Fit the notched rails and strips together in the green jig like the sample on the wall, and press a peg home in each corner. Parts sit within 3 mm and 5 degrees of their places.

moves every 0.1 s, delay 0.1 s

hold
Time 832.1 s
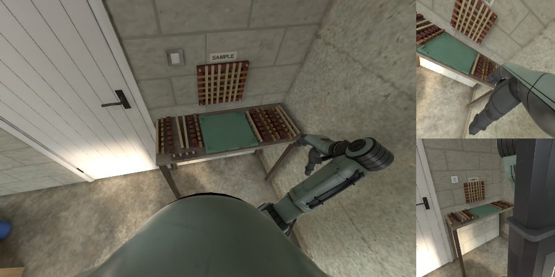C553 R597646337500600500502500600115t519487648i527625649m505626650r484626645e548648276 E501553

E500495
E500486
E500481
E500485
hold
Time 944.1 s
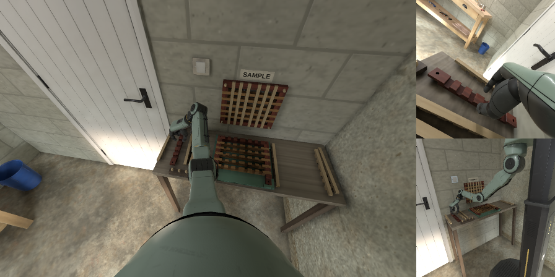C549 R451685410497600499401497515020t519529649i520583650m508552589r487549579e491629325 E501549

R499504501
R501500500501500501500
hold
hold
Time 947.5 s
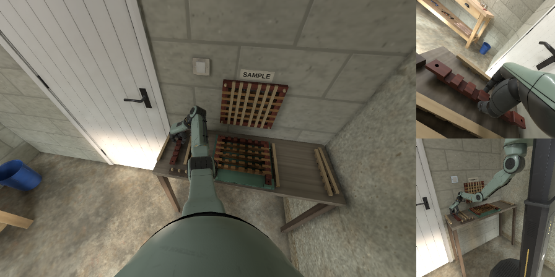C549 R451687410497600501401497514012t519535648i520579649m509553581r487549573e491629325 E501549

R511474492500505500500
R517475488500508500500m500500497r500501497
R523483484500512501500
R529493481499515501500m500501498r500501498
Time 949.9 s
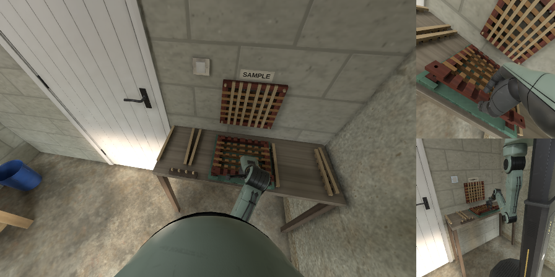C549 R541682350500600506519494598012t519535648i520579649m509554576r487552568e501667251 E501549

R500506500
R500504500
hold
hold
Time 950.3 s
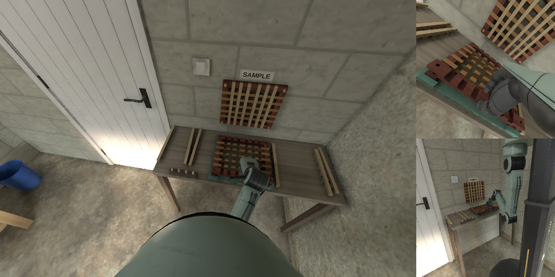C549 R541684350501600506519494598012t520535649i520579649m509554576r487552568e500667251 E501549

R499501499502498500500
R499503497503497500500
R500504497503498499500
R500504499
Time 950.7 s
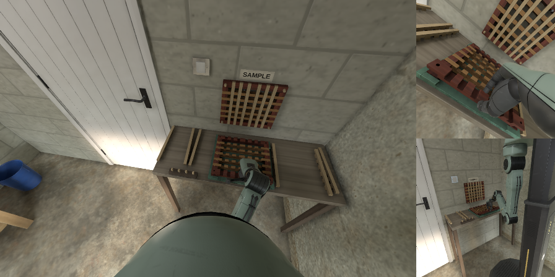C549 R541685349501600509516491598012t520535649i520579649m509554576r487552568e499668248 E501549

R500504500501500500500
R500503501t500514496
R500502502
R500501502
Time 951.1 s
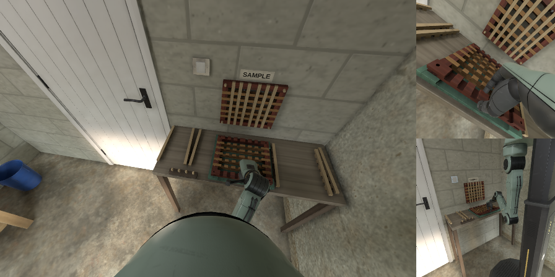C549 R541686350501600510516490598012t520535649i520579649m509554576r487552568e498668247 E501549

R500501502
R500502501
R500504501497500500500
R500505501494500501500
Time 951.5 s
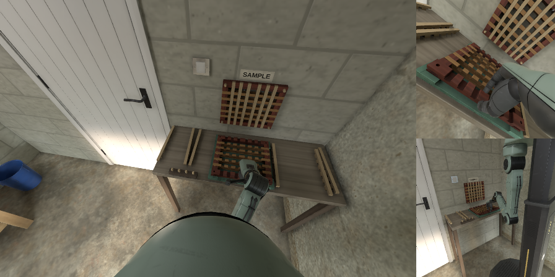C549 R541688350501600508516492598012t520535649i520579649m509554576r487552568e499668248 E501549

hold
hold
R500499500499500500500
hold
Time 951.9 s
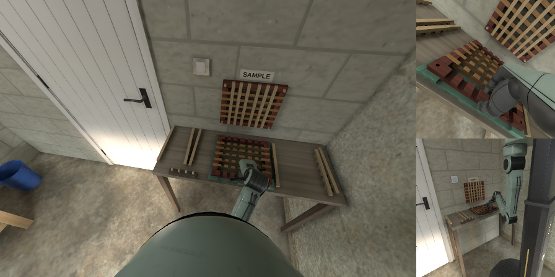C549 R541689350500600504516496599012t520535648i520579649m509554576r487552568e500667250 E501549

hold
hold
hold
R500500499
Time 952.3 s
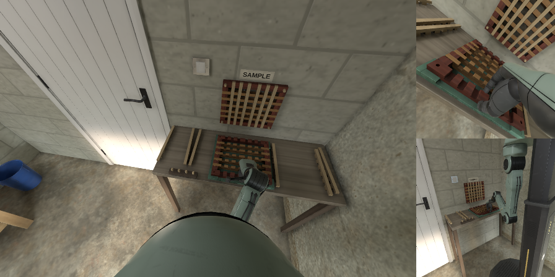C549 R541689350500600503516497599012t520535648i520579649m509554576r487552568e500667250 E501549

R500500499
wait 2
Rt500507498i501493498
R500500500t500501500i500499500
Rt500499500i500501500
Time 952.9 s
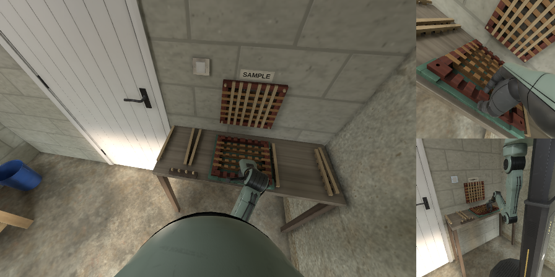C549 R541689350500600503516497599012t520535648i520579649m509554576r487552568e500667250 E501549

hold
Rt500499500i500501500
Rt500499500
Rt500499500
R500498499
R500494499
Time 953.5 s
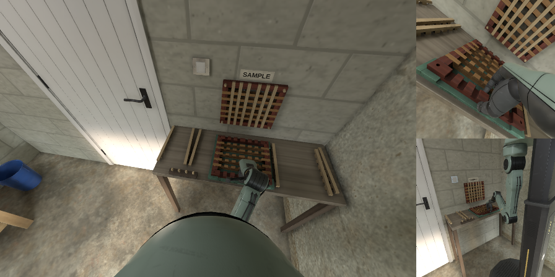C549 R541689350500600503516497599016t520533649i520581650m509554576r487552568e500667250 E501549

R500489500
R500487500
R500486500t500498500m500499506r500498505
R500489500m500498509r500497508
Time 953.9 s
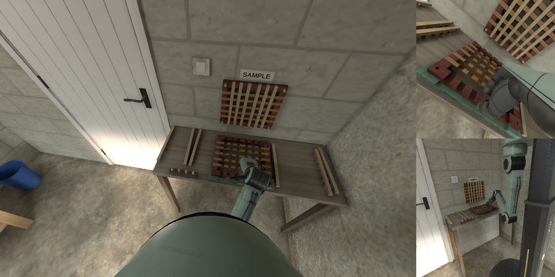C549 R541684350500600504516496599016t520532649i520581650m509554576r487552568e501667252 E501549

R500495500t500498500m500498509r500497508
Ri500501500m500498505r500499506
Rm499500503r500499504
Rm499500503r500500503
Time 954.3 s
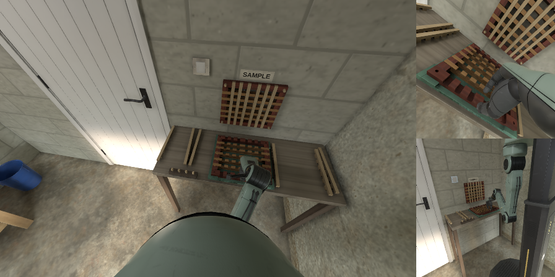C549 R541682350500600503516497599017t520530649i520582650m509551586r487549577e502667253 E501549

R497496502500499500500t500504500i500497500m499502503
R491491505500496500500t500505500i500496500r500500501
R480489510500492500500t500505500
R468491517500488499500i500496500
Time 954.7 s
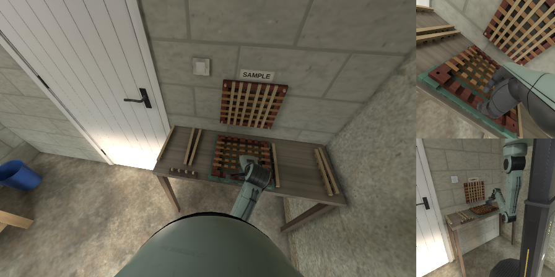C549 R538679352500600504512496599013t520534649i520580650m508552589r487548579e503667255 E501549

R458494522500484499500t500503499i500497499
R452498525500481499500t499500500i500499500
R450499526500480500500t499500500i500499500
R450500526501479500500t501505499i501495499m500500499r500500499
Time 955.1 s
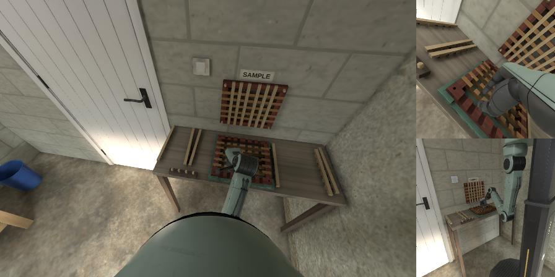C549 R519677361502600503486497599009t519536648i521577650m508553589r487548580e503666263 E501549

R450500526501479500500t500500501i500500501m500500501r500500501
R449500526501480500500t501501500i500499500r499500500
R448499527501480500500t500505499i500496499m500500498r500500498
R449500526501480500500t500498500i499500500m501500500r500501500
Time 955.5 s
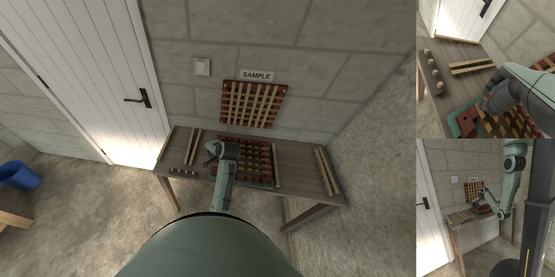C549 R497677373502600504457497590007t520538649i521576650m508552590r486548580e501664274 E501549

R449500526501479500500m500500501r500500501
R450500527501479500500m500500502
R450499527502480500500i500501500
R450500526502480500500
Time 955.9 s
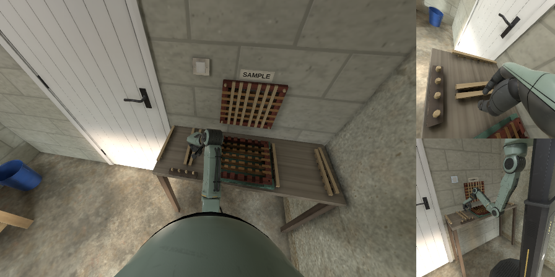C549 R474677384502600505431498572009t519536649i521576650m508552590r486548580e497658288 E501549

R449500526501480501500
R449499527501480501500
R451500526502480500500
R453501525502481500500
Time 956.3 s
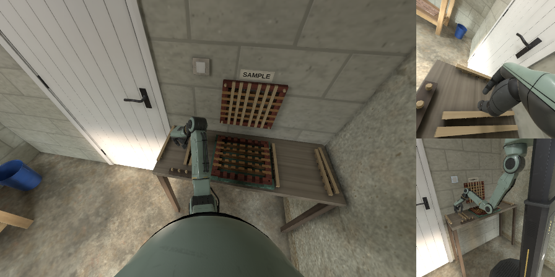C549 R452677396501600507412498548009t519536649i521576650m508552590r486548580e489649304 E501549

R456504523502483501500
R462510520502485501500
R469515517501487501500
R478517512501491501500
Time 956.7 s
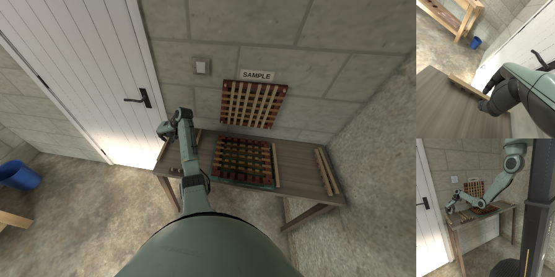C549 R433681405499600508403498524009t519536649i521576650m508552590r486548580e482637317 E501549

R488517507501495501500
R496512503
hold
hold
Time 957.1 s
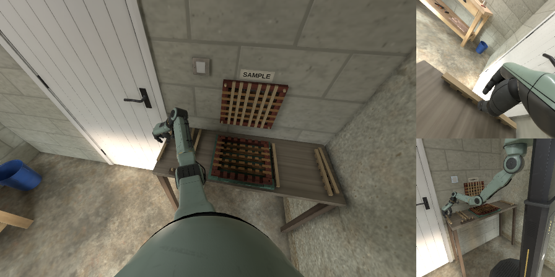C549 R428686408498600508402497517009t519536649i521576650m508552590r486548580e480634319 E501549

hold
hold
R500500501
R500500501
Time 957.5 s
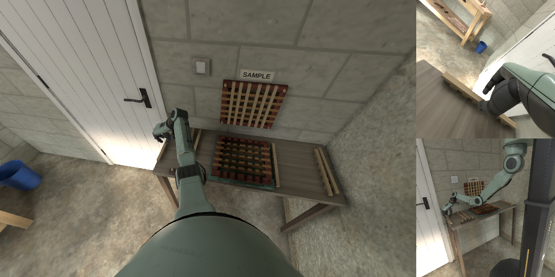C549 R429686408498600509402497517009t519536649i521576650m508552590r486548580e480634319 E501549

R500500501
hold
hold
R500505499501500500500
R500511499
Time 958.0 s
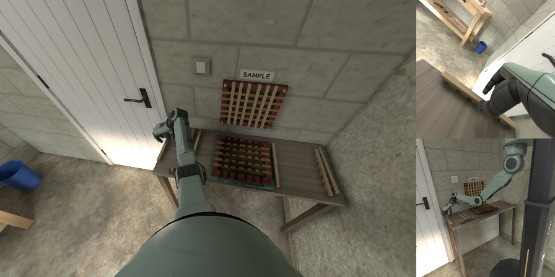C549 R428687408498600509402496517009t519536649i521576650m508552590r486548580e480634319 E501549

R500512499
R500509500
R500507500
R500505500
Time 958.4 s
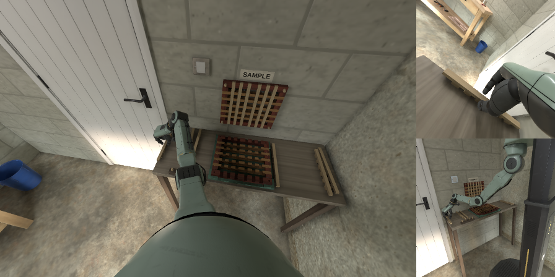C549 R428691408498600510402496517009t519536649i521576650m508552590r486548580e480634319 E501549

hold
hold
hold
Rt500504500i500497500
Rt500505500i500496500
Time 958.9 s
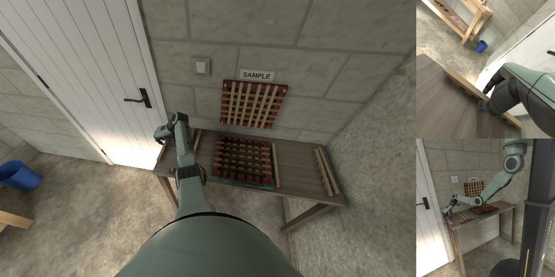C549 R428692408498600510402496517009t519536649i521576650m508552590r486548580e480634319 E501549

Rt500505500i500496500
Rt500505500i501495500
Rt500501500i500499500
Rt501505498i501495498m500500499r500500499
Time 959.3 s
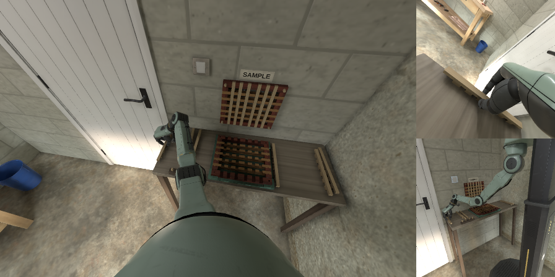C549 R428692408498600510402496517003t519540649i521573651m508552590r486548580e480634319 E501549

Rt501509497i501491497m500499496r500500496
Rt501513496i502488496
R500497500m500500496r500500496
R501493500m500500496r500500497
R501487500m500500496r500500497
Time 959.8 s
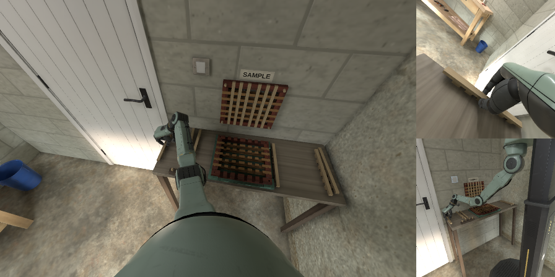C549 R428692408498600510402496517001t520541648i521571650m508552586r486548576e480635319 E501549

R500481500m500500496r500501497
R507476498m500500496r500501497
R521472493500500502500
R538476489500500503500m500500496r500501497
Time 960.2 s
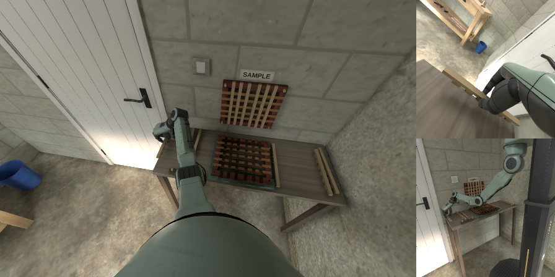C549 R431682407498599510402496517001t519541648i522571650m508552581r486549572e483636317 E501549

R552487485501501504500
R560496483501501505500m500501497r500501497
R562500482500501505500
R561500483500501505500
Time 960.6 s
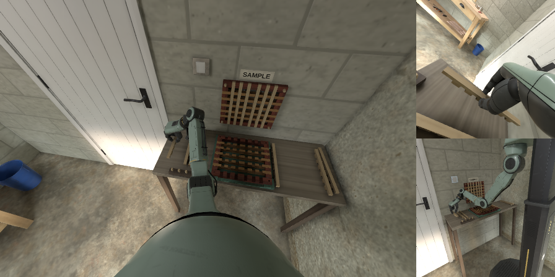C549 R453677401491599513402489518002t519541648i522571650m508553577r486550569e495645309 E501549

R561501483501500504500m500501499r500501499
R561501482501500504500
R561501482500501505500
R561501482500501505500
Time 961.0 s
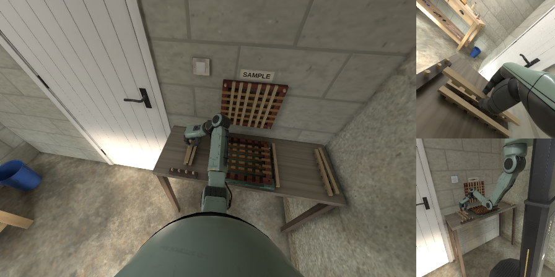C549 R479677393484598515404481519002t519541648i522571650m508554576r486551567e508650302 E501549

R561501482501501504500
R560502483501501504500
R557502484500501504500
R549503486500500503500
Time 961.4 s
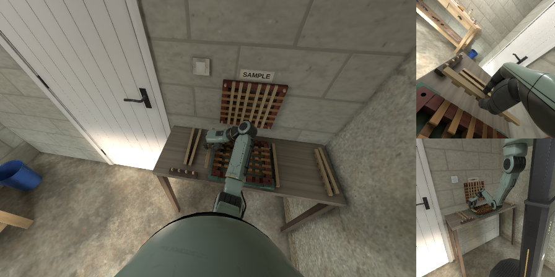C549 R505677386477596517406474520002t519541648i522571650m508554576r486552567e519651297 E501549

R537504489500500502500
R522505493500501501500
R509506497
R502507500
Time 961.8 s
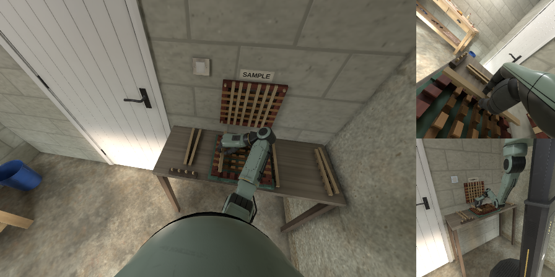C549 R518679382474595518407470521002t519541648i522571650m508554576r486552567e524650296 E501549

R500506500t503512497
R500504500
R500502500
hold
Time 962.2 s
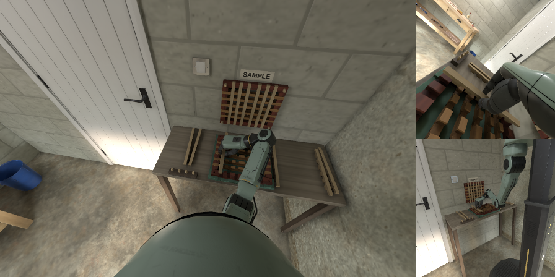C549 R519681382474595518407471521002t520541649i522571650m508554576r486552567e524650296 E501549

hold
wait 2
R500499499
hold
hold
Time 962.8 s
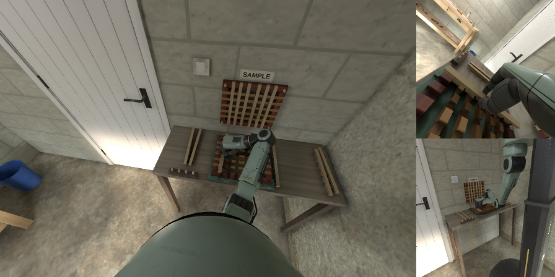C549 R519681382474595518407471521002t520541649i522571650m508554576r486552567e524650296 E501549

hold
R500500500501497500500
R500500500502495500500
R500504500
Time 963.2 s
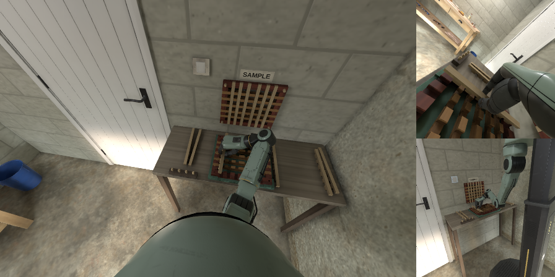C549 R519681382474595518406470517002t520541649i522571650m508554576r486552567e524650297 E501549

R499508500
R499510500
R500509500
R501507500501500499500
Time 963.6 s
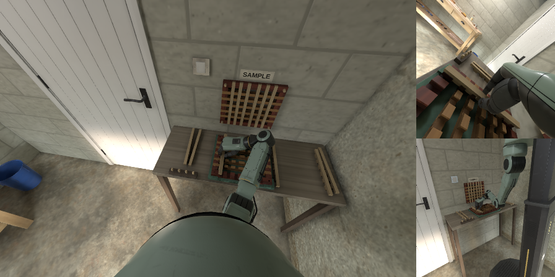C549 R518685382473595518406470516002t520541649i522571650m508554576r486552567e524650296 E501549

R501505500
R502503499500500500500
R503502499
R504501499
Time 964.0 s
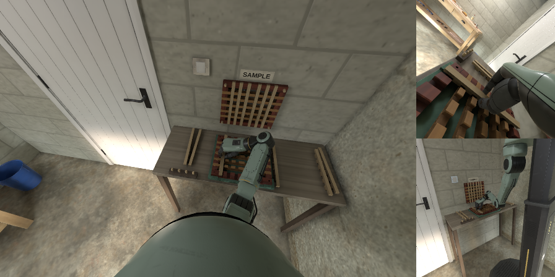C549 R519687382474595519406471516002t520542649i522571650m508554576r486552567e524650296 E501549

R504501499
R503501500500500498500t501512496
R501501500499500495500
R499500500498500492500
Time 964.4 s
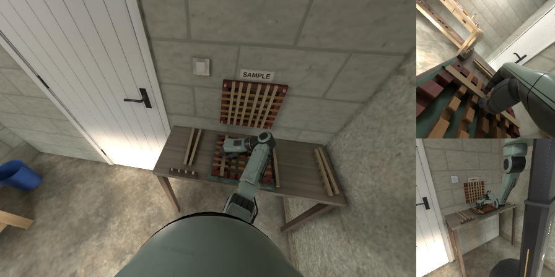C549 R521687382477596518405474516002t520542648i521572650m508554576r486552567e524650296 E501549

R497501500498500489500
R497502500498500489500
R497502500499500490500
R498500501499500494500
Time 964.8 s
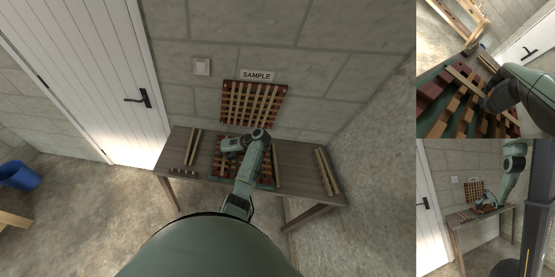C549 R520688382492598515402490517002t520542648i521572650m508554576r486552567e521651296 E501549

hold
hold
hold
R499500500t501505498i501494498
Rt501500500i500499500
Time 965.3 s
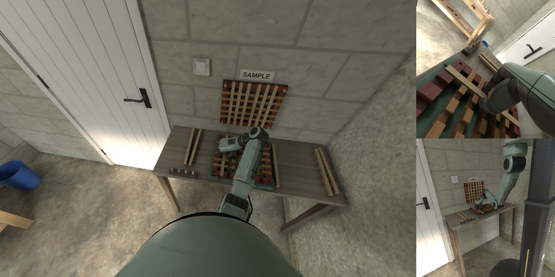C549 R520688382494599515402491517002t520542648i521572650m508554576r486552567e520651297 E501549

R500501500t500499500i500501500
hold
Ri500501500
Rt500499500i500501500
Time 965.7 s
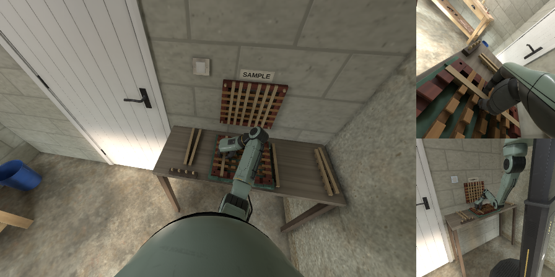C549 R520689382494599515402491517005t520540649i521573650m508554576r486552567e520651297 E501549

R500497500i500501500
R500494500i500501500
R499489500
R499482500t500499500m500499506r500498505
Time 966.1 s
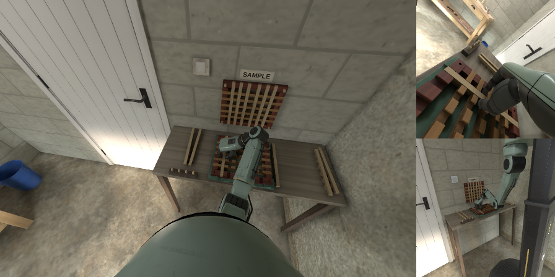C549 R520687382494599515402491517006t520539649i521574650m508554576r486552567e520651297 E501549

R490479504t499498500m500499505r500499506
R474480510501500499500i499500500m500499509r500500508
R459486516501500498500m500500505r500499507
R450493520501500498500m500501505
